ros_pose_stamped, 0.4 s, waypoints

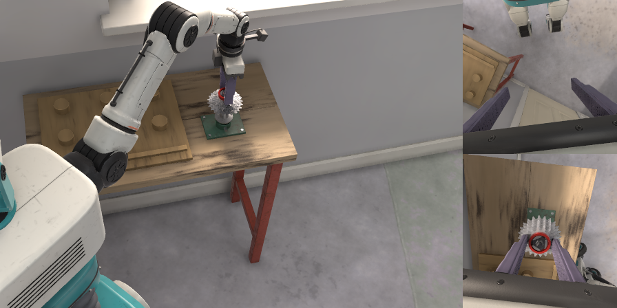R 96 -749 149, 0 0 -100, -77 64 0, 51. L 371 -37 394, 0 0 -100, 0 100 0, 128. Camera -546 210 1403, 32 -51 -80, -79 -61 7
right_pose: {position: {x: 0.0959, y: -0.7489, z: 0.1493}, orientation: {x: -0.423, y: 0.906, z: 0.000, w: 0.003}}
right_gripper: {position: 0.0508}
left_pose: {position: {x: 0.3706, y: -0.0369, z: 0.3944}, orientation: {x: 0.000, y: 1.000, z: 0.000, w: 0.000}}
left_gripper: {position: 0.1280}

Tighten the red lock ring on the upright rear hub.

right_pose: {position: {x: 0.0960, y: -0.7489, z: 0.1493}, orientation: {x: -0.771, y: 0.636, z: -0.003, w: 0.001}}
left_pose: {position: {x: 0.3708, y: -0.0372, z: 0.3944}, orientation: {x: 0.000, y: 1.000, z: 0.000, w: 0.000}}
